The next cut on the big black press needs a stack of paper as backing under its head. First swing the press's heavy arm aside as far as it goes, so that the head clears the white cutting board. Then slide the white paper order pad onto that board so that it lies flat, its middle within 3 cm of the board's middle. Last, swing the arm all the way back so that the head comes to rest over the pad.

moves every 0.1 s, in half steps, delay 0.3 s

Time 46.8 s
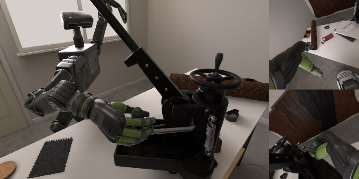C526 R510553327589534531533500405015t515529625i521558626m504561626r487562623l473564609e406570381 L473502497500600501400500506096t515512623i521394624m504394625r487393622l472396602e448487568

Rt500505498i500498498m500498499r500499499l500498500
R498498511501502502500t500502500i500500499m500499500r500495500l500497499
R494498519501506502500i500501500r500494499
R490498530502508499500t500499500r500497499
R487498544502510499500t499500500m500501500r501493498l501495499
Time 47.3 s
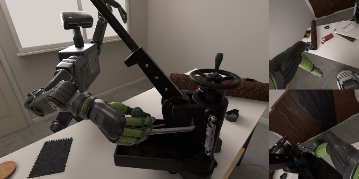C526 R510553327589534530532500405004t516537624i521555625m504556625r487562622l472562610e406570381 L473502497500600501400500506096t515512623i521394624m504394625r487393622l472396602e448487568

R484498560503514503500l501494499
R482498571503518503500i499495499
R486498580503522501500r500489497l501492499
R489498590503524501500i499493498r500488496l501491498 L497498508
R497498598504526500500r500486496l501489498
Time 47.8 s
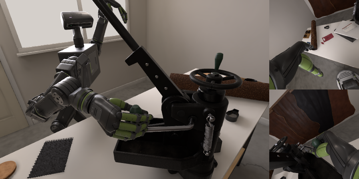C526 R507553334591535521523499403007t515537624i521560626m504556625r487565624l471566610e403580384 L473502496500600501400499506096t515512623i521394624m504394625r487393622l472396602e448487569

R504500606504530499500i500493498r501485495l502489497
R513500613504532499500i500494498r502484495l502489497
R525498615504530500500r502483494l503488497
R533498609504528500500r502482494
R540498605504526499500t501501500r502481493l504489497
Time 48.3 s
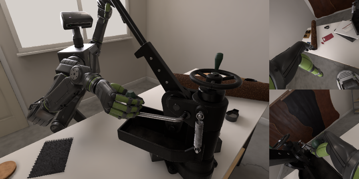C526 R505552353594534496497498400005t515537624i521556625m504557625r486565624l470562610e402583385 L473502497500600501400500506096t515512623i521394624m504394625r487393622l472396602e448487569

R544500592504524499500t501503500i501500500r502480492l505489497 L505500507
R541498581504524499500t501502500l506488496e565316518
R542496570504524499500i501501501r501492496
R545496566504520499500t500503499i500502501r501494497
R545496562503518497500i499503501l506489496
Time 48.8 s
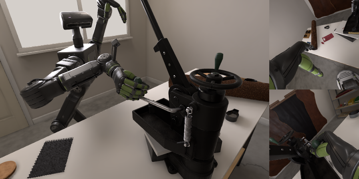C526 R512553375590534473471498404004t515535625i521553624m504557625r488551620l469559610e413543382 L472502497500600501400500506096t515512623i521394624m504394625r487393622l472396602e448487569

R545496556505516496500t500504499r501496498l507489496
R543496550505514496500t500504499
R541496544505514496500r501497499
R536496538503512497500r501498499l507488496
R532496533503508497500t499505498r501499499l508488496
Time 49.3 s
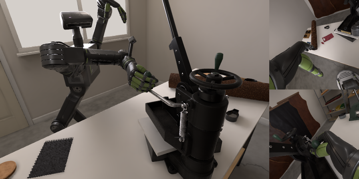C526 R522553387583535456454498411006t515536625i521556625m504557625r488552620l469558609e434522395 L472502497500600501400500506096t515512623i521394624m504394625r487393622l472396602e448487569

R528496530504506494500r501499499
R524496525504506494500r500499500l508487495
R521496522r500499500
hold
Rr500499500l508485495
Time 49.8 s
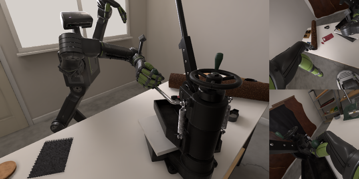C526 R527553392578535449446498416004t516538624i521556625m504557625r489555620l470560610e444519402 L472502497500600501400500506096t515512623i521394624m504394625r487393622l472396602e448487569

Rr499499500
Rr499500500l508485494
R509496512t498488500i500513500m500512500r499514500l509496496
R508496510t498472500i501530499m500522500r498530500l513509498
R505496509t499461499i500533499m500527500r498540499l513519500
R501496504t501474500i500522500r500535498l512521499
Rt501489500i500508500m500513500r501520497l510517497
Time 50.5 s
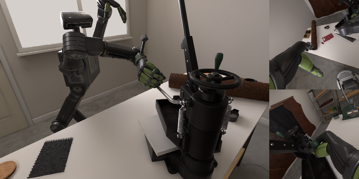C526 R529553393578535449446498416014t514534624i521562626m504562625r488558620l472562609e445518403 L472502497500600501400500506096t515512623i521394624m504394625r487393622l472396602e448487568

R491498493r501501500l498510499
Rr500494502l495506499
R493496498r500493502l495504499 L494498502
R492496507l495503500
R485494516r500498501l498502500 L501498508
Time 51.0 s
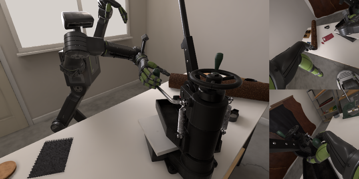C526 R529553393579534449445500416071t515503624i521590625m504588626r488596620l478588609e444519402 L473502497500600501400499506096t515512623i521394624m504394625r487393622l472396602e447487568

R473490523
R459488528
R444488534500492500500e464480495
R432484541500480500500e437466492
R427484543500474500500e423468489 L494498502
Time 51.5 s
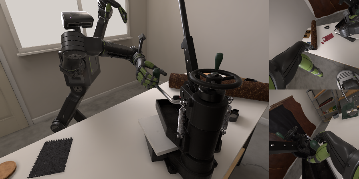C526 R525552396579534449446500416070t515504624i521589625m504589626r488590622l472591609e442517401 L473502497500600501400499506096t515512623i521394624m504394625r487393622l472396602e448487568

R431486539500474500500e424480486
R444488534498478501500e439496485
R461490528500486500500e459498492
R477494517500494500500e475492501
hold
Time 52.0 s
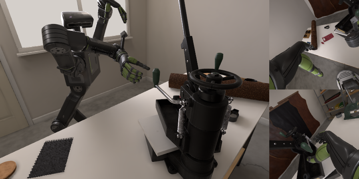C526 R508549406587534465463500407070t515504624i521589625m504589626r488590622l473590609e424512398 L473502497500600501400500506096t515512623i521394624m504394625r487393622l472396602e448486568

hold
R499498503
hold
hold
hold
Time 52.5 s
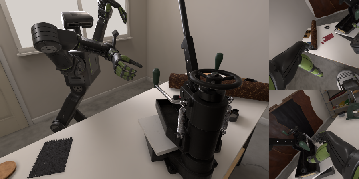C526 R504548409589534469467500406070t515504624i521589625m504589626r488590622l473590609e421510399 L473502497500600501400500506096t515512623i521394624m504394625r487393622l472396602e448487568

hold
hold
hold
hold
hold
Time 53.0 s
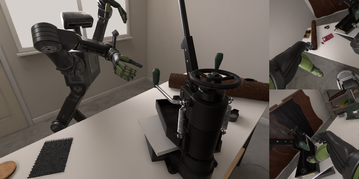C526 R503548409589534469467500406070t515504625i521589625m504589626r488590622l473590609e421510399 L473502497500600501400500506096t515512623i521394624m504394625r487393622l472396602e448487568

hold
hold
hold
hold
hold
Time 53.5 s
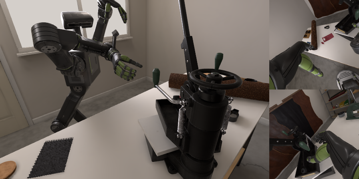C526 R503548409589534469467500406070t515504624i521589625m504589626r488590622l473590609e421510399 L473502497500600501400500506096t515512623i521394624m504394625r487393622l472396602e448487568

done
